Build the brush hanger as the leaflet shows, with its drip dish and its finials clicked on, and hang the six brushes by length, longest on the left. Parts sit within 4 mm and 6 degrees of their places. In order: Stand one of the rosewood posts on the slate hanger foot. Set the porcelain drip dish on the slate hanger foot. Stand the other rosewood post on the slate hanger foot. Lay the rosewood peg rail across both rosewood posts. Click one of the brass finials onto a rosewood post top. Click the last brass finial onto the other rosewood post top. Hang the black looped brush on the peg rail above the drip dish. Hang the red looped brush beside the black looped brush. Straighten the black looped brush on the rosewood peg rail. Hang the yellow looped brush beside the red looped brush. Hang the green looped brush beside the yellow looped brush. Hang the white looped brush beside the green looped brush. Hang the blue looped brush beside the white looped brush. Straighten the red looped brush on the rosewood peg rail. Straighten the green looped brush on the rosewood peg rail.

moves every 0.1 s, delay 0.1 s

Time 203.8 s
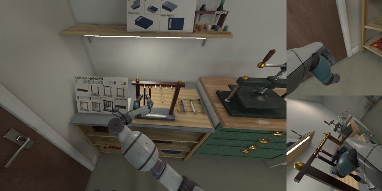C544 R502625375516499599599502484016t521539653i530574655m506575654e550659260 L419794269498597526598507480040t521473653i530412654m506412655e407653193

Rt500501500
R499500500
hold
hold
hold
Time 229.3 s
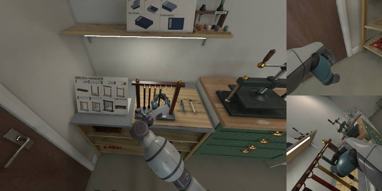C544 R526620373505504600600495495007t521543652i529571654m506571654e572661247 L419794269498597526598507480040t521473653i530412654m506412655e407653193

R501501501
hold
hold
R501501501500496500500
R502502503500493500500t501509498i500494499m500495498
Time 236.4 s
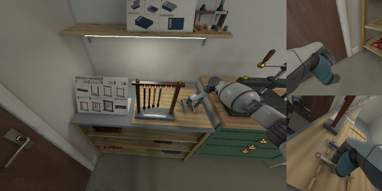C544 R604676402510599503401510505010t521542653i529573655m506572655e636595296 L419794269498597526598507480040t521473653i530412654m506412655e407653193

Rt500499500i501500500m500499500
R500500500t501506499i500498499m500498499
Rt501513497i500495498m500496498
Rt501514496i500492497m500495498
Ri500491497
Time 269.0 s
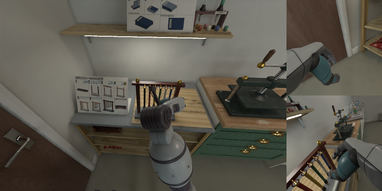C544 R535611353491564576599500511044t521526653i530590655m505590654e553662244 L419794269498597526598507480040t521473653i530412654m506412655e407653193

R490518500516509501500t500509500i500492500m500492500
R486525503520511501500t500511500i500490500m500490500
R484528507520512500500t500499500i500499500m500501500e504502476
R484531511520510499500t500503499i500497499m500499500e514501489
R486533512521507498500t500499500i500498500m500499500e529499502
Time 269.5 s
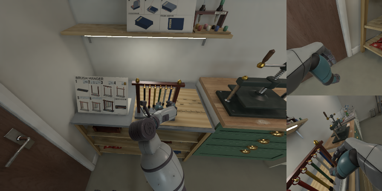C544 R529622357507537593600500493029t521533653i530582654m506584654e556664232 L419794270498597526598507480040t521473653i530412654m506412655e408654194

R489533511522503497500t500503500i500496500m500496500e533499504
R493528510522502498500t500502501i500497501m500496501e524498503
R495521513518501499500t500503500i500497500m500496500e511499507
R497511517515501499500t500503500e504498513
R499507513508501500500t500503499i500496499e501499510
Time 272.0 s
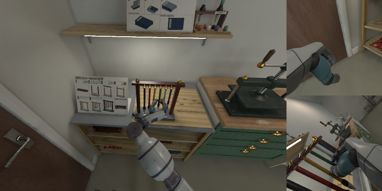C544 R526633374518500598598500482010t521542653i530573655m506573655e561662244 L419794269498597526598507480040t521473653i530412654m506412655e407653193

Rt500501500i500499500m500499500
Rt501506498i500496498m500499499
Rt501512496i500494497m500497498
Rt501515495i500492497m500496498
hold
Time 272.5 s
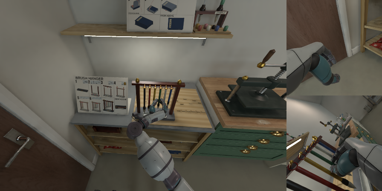C544 R526633373518500598598500482008t521544653i530571654m506572655e561662244 L419794269498597526598507480040t521473653i530412654m506412655e407653193

R499500500500503500500i499491497m500495498
R499500500500506500500
R498500501500505500500
hold
hold
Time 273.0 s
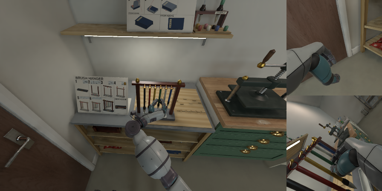C544 R526633374524500597597500476007t521544653i529571654m505572654e557662245 L419794269498597526598507480040t521473653i530412654m506412655e408653193

hold
hold
hold
R500500500500498500500
R501500500500496500500
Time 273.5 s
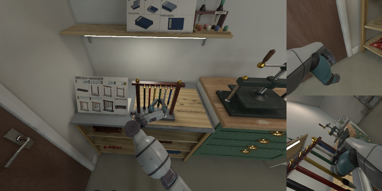C544 R526633374523500597597500477007t521544653i529571654m505572654e557662245 L419794269498597526598507480040t521473653i530412654m506412655e408653193

R502500499500494500500e516500497
R502501499500494500500t501510497i500494498m501496498
R501501500t500503499i500498499m500499499
Rt500499500i500501500m500501500
hold
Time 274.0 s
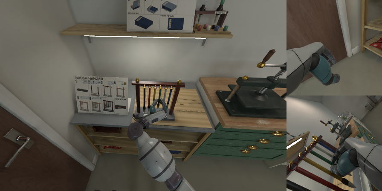C544 R526633374516500599599500484009t521543653i529572654m506572654e562662244 L419794269498597526598507480040t521473653i530412654m506412655e407653193

Ri500501500m500501500
Rt500499500i500501500m500501500
Rt500498500i500503500m500503500
Rt500497500
Rt500498500
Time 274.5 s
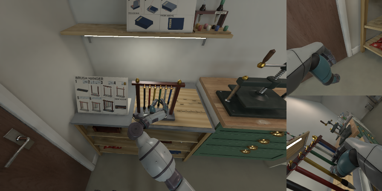C544 R526633373516500599599500484015t521540653i529575654m506575654e562662244 L419794269498597526598507480040t521473653i530412654m506412655e407653193

Rm500501500
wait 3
Ri500501500
hold
R500500497
R500500495
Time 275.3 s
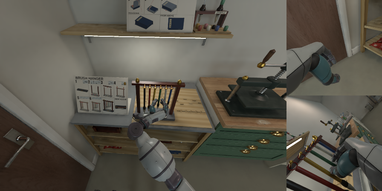C544 R526633373516500599599500484017t521539653i529577654m506576654e563662243 L419794269498597526598507480040t521473653i530412654m506412655e407653193

R499500494
R499499494
R499500492
R499500489t500498500i500502500m500502500
R498501484t500494500i500505500m500506500
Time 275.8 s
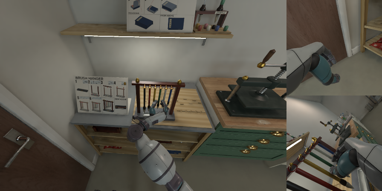C544 R526633368516500599599500484019t521539653i529578654m505577654e563663240 L419794269498597526598507480040t521473653i530412654m506412655e407653193

R497501480t500491500i500508500m500509500
R495502475i500508500m500508500e505501483
R493504472e505501481
R493506470e503501479
R492506471e501501479
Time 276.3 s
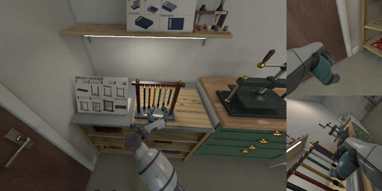C544 R523634356516500599599500484036t521531653i530586654m505586654e564663231 L419794269498597526598507480040t521473653i530412654m506412655e407653193

R495503482
R498501493
hold
hold
hold
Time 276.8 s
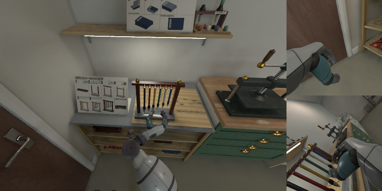C544 R522635351516500599599500484036t521530653i530586654m505586654e565664227 L419794269498597526598507480040t521473653i530412654m506412655e407654193

hold
hold
hold
hold
hold
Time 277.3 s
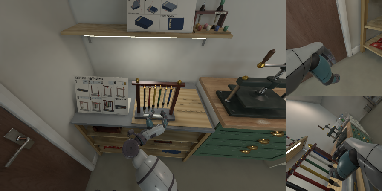C544 R522635351516500599599500484036t521530653i530586654m505586654e565664228 L419794269498597526598507480040t521473653i530412654m506412655e407654193

hold
hold
hold
hold
hold
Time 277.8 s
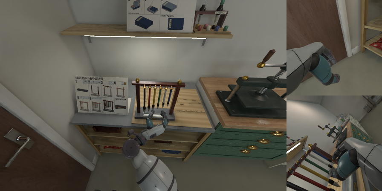C544 R522635351516500599599500484036t521530653i530586654m505586654e565664228 L419794269498597526598507480040t521473653i530412654m506412655e407654194

done
